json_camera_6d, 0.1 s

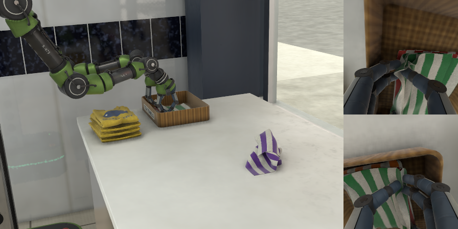R -18 -15 1982, 7 93 36, -97 15 -20, 0, tips 0 -8 143, 12 11 143, -12 5 147. L -74 -56 2121, 10 96 26, 92 -19 33, 0, tips 0 7 144, 12 -8 144, -12 -7 146. Base. Camera 644, -5 -95 -30
{"right": {"position": [-0.018, -0.015, 1.982], "rotation": [0.242, 0.338, -0.910, -0.967, 0.155, -0.200], "gripper": 0.000, "thumb": [0.000, -0.008, 0.143], "index": [0.012, 0.011, 0.143], "middle": [-0.012, 0.005, 0.147]}, "left": {"position": [-0.074, -0.056, 2.121], "rotation": [-0.367, -0.210, 0.906, 0.925, -0.188, 0.331], "gripper": 0.000, "thumb": [0.000, 0.007, 0.144], "index": [0.012, -0.008, 0.144], "middle": [-0.012, -0.007, 0.146]}, "base": [0.000, 0.000, 0.000]}

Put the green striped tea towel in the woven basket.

{"right": {"position": [-0.015, -0.018, 1.982], "rotation": [0.241, 0.335, -0.911, -0.968, 0.142, -0.205], "gripper": 0.000, "thumb": [0.000, -0.015, 0.143], "index": [0.012, 0.019, 0.145], "middle": [-0.012, 0.012, 0.146]}, "left": {"position": [-0.070, -0.058, 2.122], "rotation": [-0.368, -0.215, 0.905, 0.925, -0.182, 0.333], "gripper": 0.000, "thumb": [0.000, 0.014, 0.143], "index": [0.012, -0.017, 0.145], "middle": [-0.012, -0.014, 0.145]}, "base": [0.000, 0.000, 0.000]}
